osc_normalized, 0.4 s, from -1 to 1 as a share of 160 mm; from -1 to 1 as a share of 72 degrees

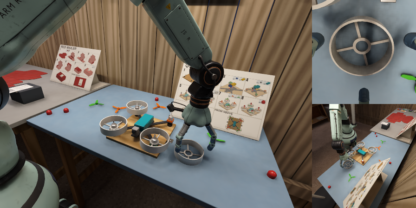R 326 -394 60, 0 -1 -100, 87 -49 0, 116, tips 0 -66 147, 57 33 147, -57 33 147. Base. Camera -109 -419 406, 83 33 -45, 40 -92 7

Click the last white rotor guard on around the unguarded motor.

[-0.018, 0.000, -0.034, 0.000, 0.000, 0.011, -0.63, 0.000, 0.000, 0.000, 0.000, 0.000, 0.000, 0.000, 0.000, 0.000, 0.000, 0.000, 0.000]
